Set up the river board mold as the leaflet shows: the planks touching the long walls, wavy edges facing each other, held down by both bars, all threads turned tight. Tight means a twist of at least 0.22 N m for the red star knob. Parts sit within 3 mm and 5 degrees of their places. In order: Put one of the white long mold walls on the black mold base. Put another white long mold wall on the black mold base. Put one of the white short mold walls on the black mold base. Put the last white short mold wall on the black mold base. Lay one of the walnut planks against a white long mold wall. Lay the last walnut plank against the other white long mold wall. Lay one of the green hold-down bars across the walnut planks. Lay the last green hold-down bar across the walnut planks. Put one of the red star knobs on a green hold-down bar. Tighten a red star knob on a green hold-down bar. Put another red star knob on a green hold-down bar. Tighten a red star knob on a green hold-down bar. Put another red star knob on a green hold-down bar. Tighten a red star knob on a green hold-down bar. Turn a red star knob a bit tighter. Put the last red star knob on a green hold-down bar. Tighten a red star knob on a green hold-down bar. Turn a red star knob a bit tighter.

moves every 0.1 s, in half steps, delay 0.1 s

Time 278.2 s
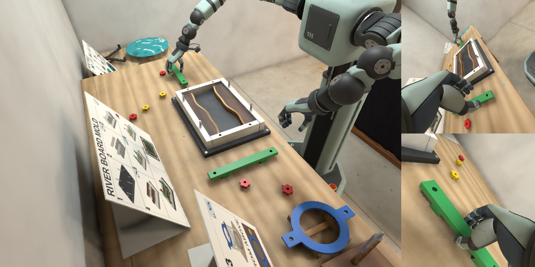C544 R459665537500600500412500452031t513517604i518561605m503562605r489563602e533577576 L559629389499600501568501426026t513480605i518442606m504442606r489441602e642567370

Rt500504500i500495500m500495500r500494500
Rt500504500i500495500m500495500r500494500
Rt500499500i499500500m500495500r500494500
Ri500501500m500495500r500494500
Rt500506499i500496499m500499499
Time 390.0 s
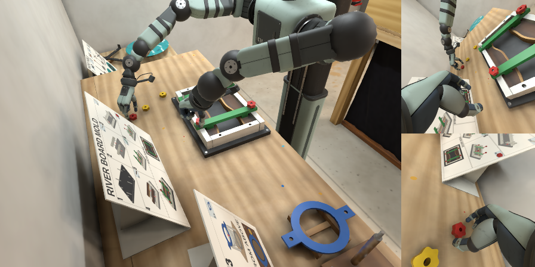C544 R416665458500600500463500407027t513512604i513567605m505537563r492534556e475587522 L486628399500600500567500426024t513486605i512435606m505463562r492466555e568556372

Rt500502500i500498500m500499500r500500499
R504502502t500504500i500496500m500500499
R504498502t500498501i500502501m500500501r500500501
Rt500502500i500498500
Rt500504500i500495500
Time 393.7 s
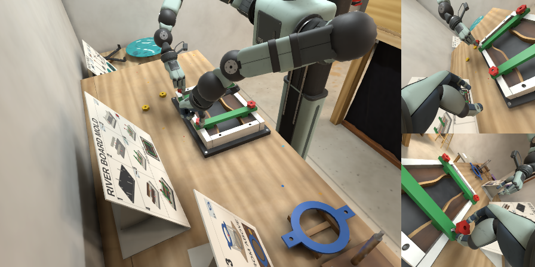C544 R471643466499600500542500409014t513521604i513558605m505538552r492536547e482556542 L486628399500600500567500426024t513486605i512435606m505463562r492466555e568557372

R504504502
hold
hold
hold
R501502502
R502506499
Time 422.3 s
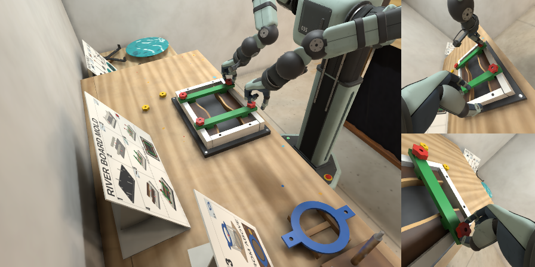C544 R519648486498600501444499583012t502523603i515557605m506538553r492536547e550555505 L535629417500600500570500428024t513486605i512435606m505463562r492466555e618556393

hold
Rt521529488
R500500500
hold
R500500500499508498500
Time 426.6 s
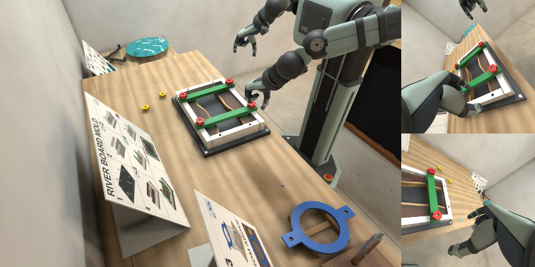C544 R535620493498600501414498552048t512498604i513580605m506537562r492534555e563529525 L536628417500600500570500428024t513486605i512435606m505463562r492466555e618557393

done
